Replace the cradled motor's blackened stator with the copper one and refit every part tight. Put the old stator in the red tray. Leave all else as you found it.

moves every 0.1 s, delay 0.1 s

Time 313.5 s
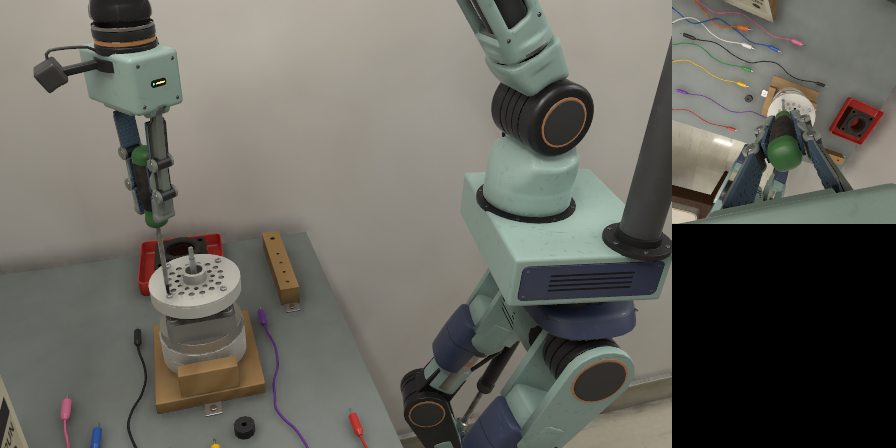C531 R447587411500600500421500562026e528501442

R499499500500444501500
R499499500500444501500
R500500499499444500500
R500501499500446500500
R500503500500459501500
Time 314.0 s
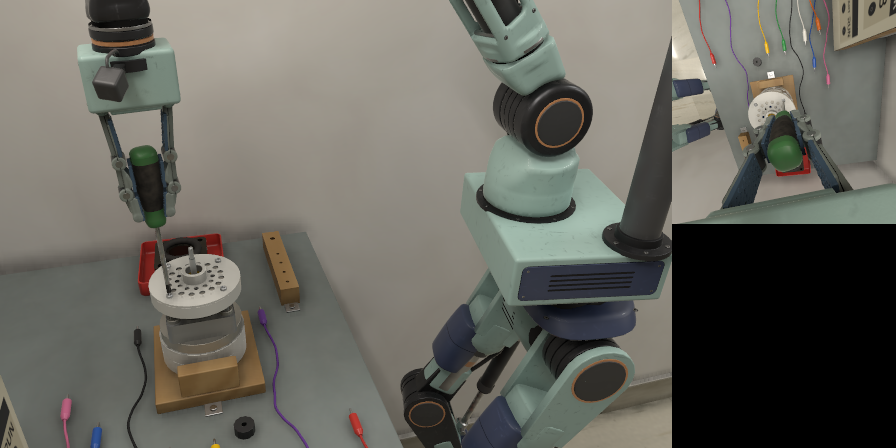C531 R446587411500600500412500453026e525502447

R500505500500478501500
R500504500500510500500
R500502500500540499500
R500502500500554499500
R501502500500556499500
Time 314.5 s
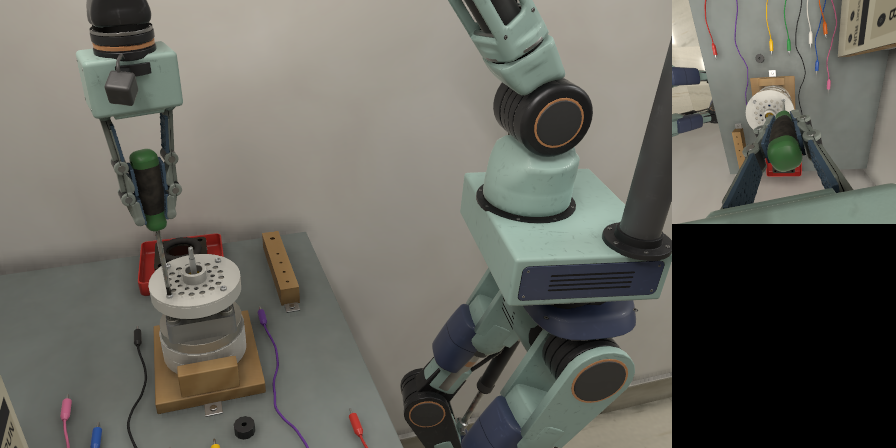C531 R446588411500600500408500461026e525502448

R501502500500557499500
R501502500500557499500
R501502499500557499500
R501502499500557499500
R501502499500558499500
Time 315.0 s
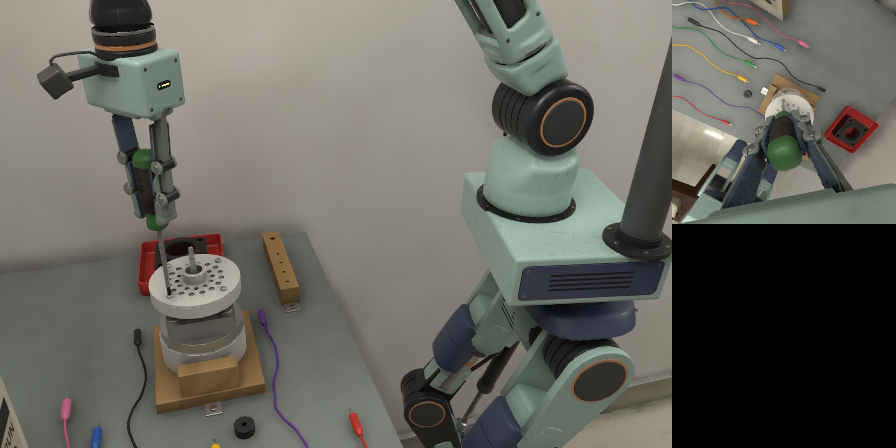C531 R447588411500600500420500560026e527501443

R500503499500557499500
R500503499500556500500
R500503499500558500500
R500503499500557500500
R500503499500558499500
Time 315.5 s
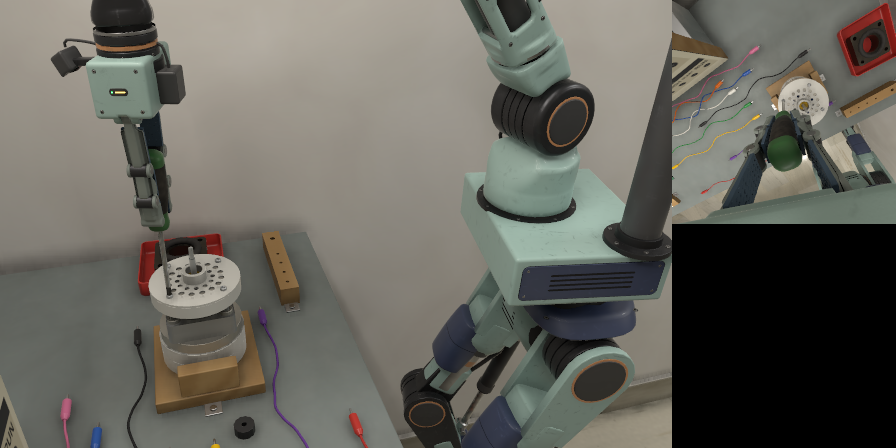C531 R447588411500600500512500599026e529501439

R500503498500557499500e504502486
R500503498500557500500
R500503498501557500500
R499503498500557499500
R499503499500557499500
